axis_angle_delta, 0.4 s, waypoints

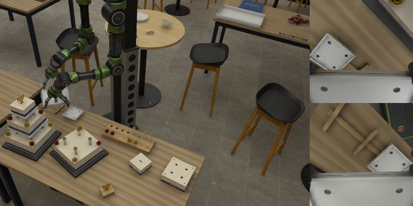R 432 -39 919, 2 6 -100, -98 22 0, 126, tips 0 -74 145, 12 73 147, -12 73 146. L 488 152 917, -2 -7 -100, 93 -36 1, 126, tips 0 74 146, 12 -73 147, -12 -73 147. Base. Camera 897 1685 2293, -47 -58 -66, -81 58 7

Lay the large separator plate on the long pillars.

right position: 0.2 0.4 0.1; rotation: 0.88 -0.41 0.23 0.5; thumb: 0.0 -0.1 0.0; index: 0.0 -0.1 0.0; middle: 0.0 0.0 0.1
left position: -0.1 -0.4 0.0; rotation: -0.93 0.22 -0.31 0.4; thumb: 0.0 0.0 0.0; index: 0.0 0.0 0.0; middle: 0.0 0.1 0.0
base: 0.0 0.0 2.5
